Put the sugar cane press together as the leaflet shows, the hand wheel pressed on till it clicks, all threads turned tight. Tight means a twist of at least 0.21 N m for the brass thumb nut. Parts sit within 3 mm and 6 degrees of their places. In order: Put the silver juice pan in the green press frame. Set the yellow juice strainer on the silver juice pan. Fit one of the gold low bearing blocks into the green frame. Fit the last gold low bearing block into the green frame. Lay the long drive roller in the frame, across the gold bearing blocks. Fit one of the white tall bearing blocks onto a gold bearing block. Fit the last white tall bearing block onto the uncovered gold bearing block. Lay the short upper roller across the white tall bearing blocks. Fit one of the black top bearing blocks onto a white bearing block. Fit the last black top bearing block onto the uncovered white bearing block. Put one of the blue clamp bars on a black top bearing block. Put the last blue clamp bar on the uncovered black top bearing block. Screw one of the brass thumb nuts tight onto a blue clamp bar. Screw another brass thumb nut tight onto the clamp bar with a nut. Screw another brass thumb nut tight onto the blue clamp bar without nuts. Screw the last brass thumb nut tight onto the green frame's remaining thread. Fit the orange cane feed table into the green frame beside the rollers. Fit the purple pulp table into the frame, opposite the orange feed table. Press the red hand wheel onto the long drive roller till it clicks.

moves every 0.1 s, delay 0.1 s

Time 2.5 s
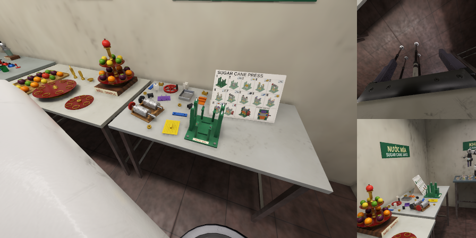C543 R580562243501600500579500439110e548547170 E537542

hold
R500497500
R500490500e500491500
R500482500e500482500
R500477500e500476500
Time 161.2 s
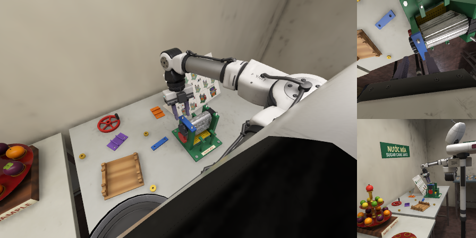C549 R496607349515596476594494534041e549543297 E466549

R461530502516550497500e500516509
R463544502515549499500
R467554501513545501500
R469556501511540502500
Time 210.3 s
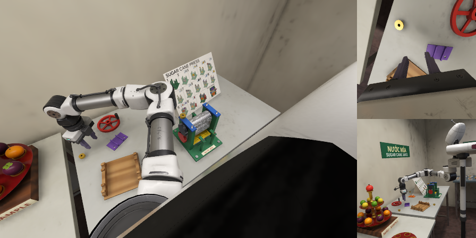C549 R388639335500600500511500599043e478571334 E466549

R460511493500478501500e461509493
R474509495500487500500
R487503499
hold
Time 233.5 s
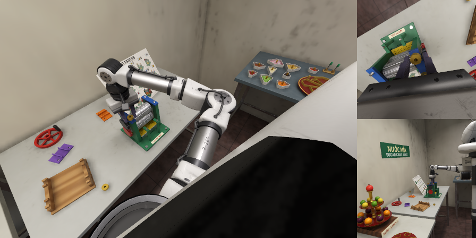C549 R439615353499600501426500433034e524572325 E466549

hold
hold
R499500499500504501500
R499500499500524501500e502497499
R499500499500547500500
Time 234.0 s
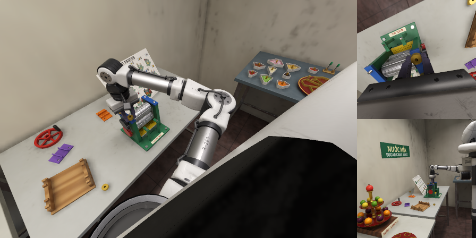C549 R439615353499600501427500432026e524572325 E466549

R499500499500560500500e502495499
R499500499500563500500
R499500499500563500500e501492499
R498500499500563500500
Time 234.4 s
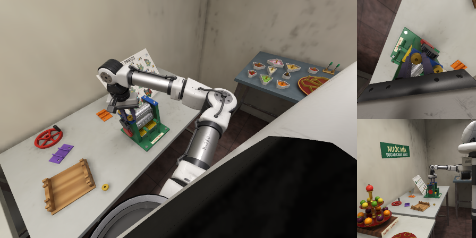C549 R439616353499600501400499499026e524571324 E466549

R498500499500563500500e501492499
R498500499500563500500
R498500499500563500500e500491499
R498500499500563500500
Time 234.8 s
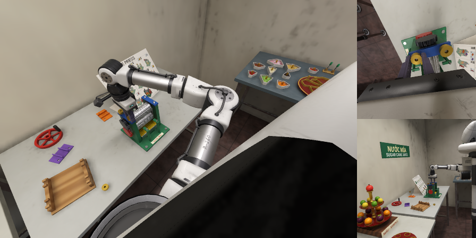C549 R439616353499600501434499576026e525568324 E466549

R498500500500563500500e500491499
R498500500500563500500
R498500500500563500500e499489499
R498500500500563500500
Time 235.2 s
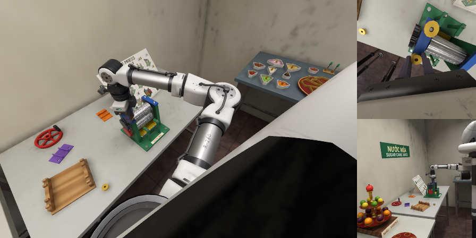C549 R439616353499600501516500599026e525565323 E466549

R498500500500564500500e500487498
R498500500500564500500
R498500501500563500500e499487498
R498500501500563500500
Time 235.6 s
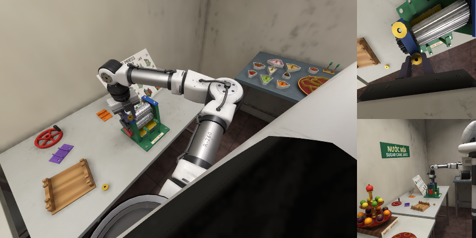C549 R439616353499600501586501551026e525561323 E466549

R498500501500563500500e498487498
R499500501500563500500
R499500501500563500500e498485497
R499499501500564500500
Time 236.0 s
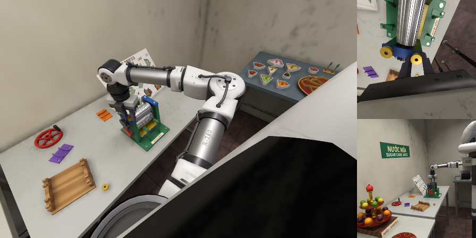C549 R439616353499600501595501468026e525556322 E466549

R499499501500564500500e497484497
R499499501500559500500
R499499501500539500500
hold
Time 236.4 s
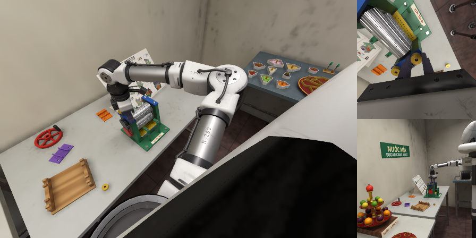C549 R439616353499600501537501407026e524551321 E466549

hold
hold
R500499500500500500510
R500499500500500500508
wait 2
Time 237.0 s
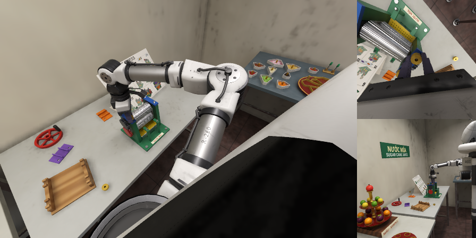C549 R439616353499600501524501403026e524550320 E466549

hold
hold
R500500500500487500500e501501500
R500500500500464500500
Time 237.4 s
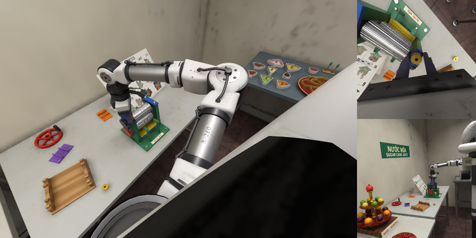C549 R439616353499600501524501403034e524550321 E466549

R500500500500446500500e501512503
R500501500500439500500
R500501500500438500500e501512503
R500500500500438500500
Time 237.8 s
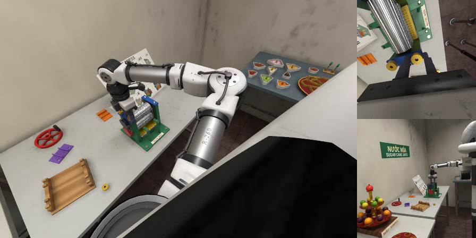C549 R439615353499600501577501436034e525554321 E466549

R500500500500438500500e499511503
R500501500500438500500
R499500500500438500500e500510502
R500500500500438500500
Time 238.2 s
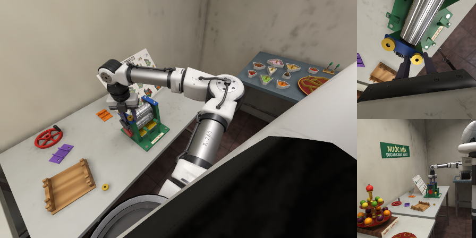C549 R439616353499600501598501518034e525559322 E466549

R500500500500438500500e499508502
R500500500500438500500
R500500500501437500500e500507501
R500500500501437500500
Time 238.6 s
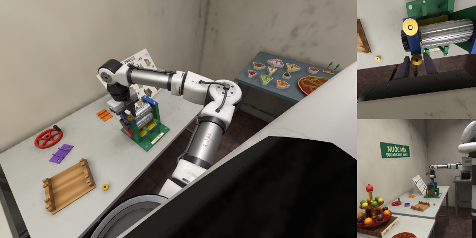C549 R439616353499600500550500587034e525564323 E466549

R500500500500438500500e500507501
R499500500500438500500
R500501500500438500500e499505501
R500501499500438500500
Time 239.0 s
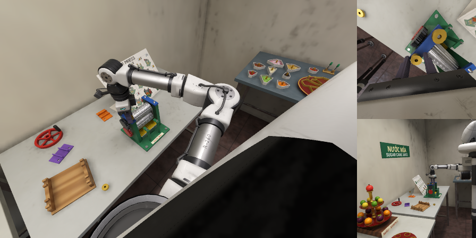C549 R439616353499600501465499594034e525567324 E466549

R500500500500438500500
R500499500501438500500e499506501
R500500500501438500500
R500500500500438500500e501504500
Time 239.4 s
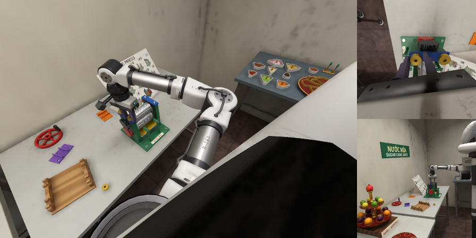C549 R439616353499600501406499534034e525570324 E466549

R500501500500438500500
R500500501500438500500e498504501
R500500500500451500466
R500499500500474500500
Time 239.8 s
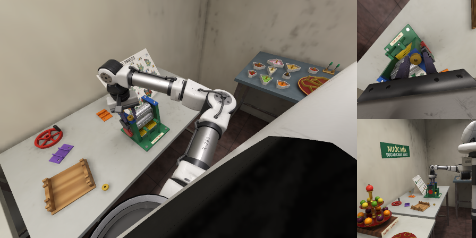C549 R439616353499600501414499449034e524572325 E466549

hold
R500500500
hold
hold
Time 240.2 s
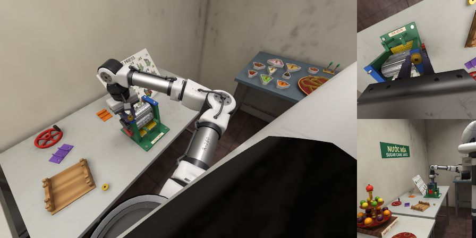C549 R439615353499600501427500431026e524572325 E466549

R499500499500513500500
R499500499500536500500e502495499
R499500499500554500500
R499500499500562500500e501492499
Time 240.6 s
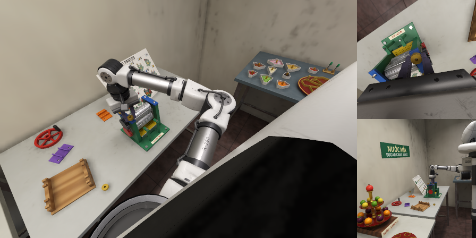C549 R439615353499600501415500448026e524572324 E466549

R499500499500563500500
R499500499500563500500e501492499
R498500499500563500500
R498500499500563500500e499494500
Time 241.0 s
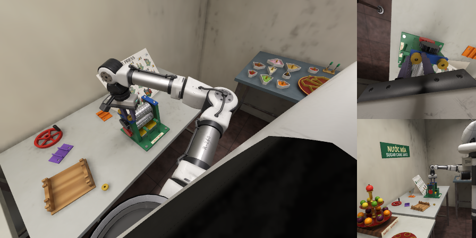C549 R439615354499600501405499531026e525569324 E466549

R498500499500563500500e501493499
R498500499500563500500
R498500499500563500500e500491499
R497500499500563500500
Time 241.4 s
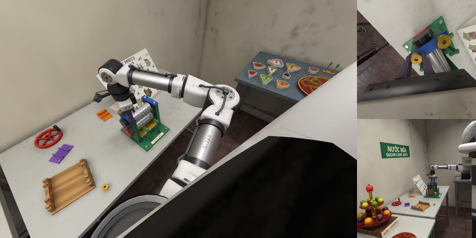C549 R439616353499600501462499593026e525567324 E466549

R497500500500563500500e500490499
R497500500500563500500
R497500500500563500500e499489499
R497500501500563500500
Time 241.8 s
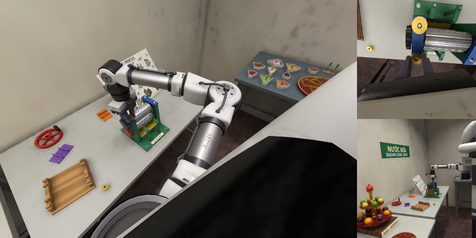C549 R439616353499600501547500588026e525564323 E466549

R498500501500563500500e499487498
R498500501500563500500
R498500501501564500500e499488498
R498500501501564500500
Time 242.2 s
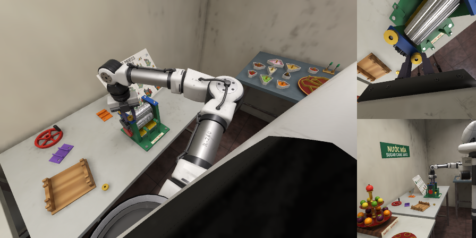C549 R439616353499600500598501521026e525559323 E466549

R499500501501563500500e497486498
R499500501501563500500
R499500501500563500500e497484497
R499500501500563500500
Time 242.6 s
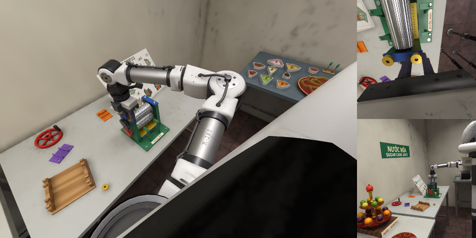C549 R439616353499600500579501439026e525555322 E466549

R500500501500549500500
R500500501500526500500
hold
R500500501500501500500
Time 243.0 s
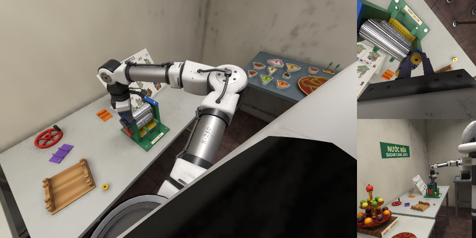C549 R439616353499600501524501403026e524551321 E466549

hold
R500500501500500500510
R500500501500500500508
hold
hold
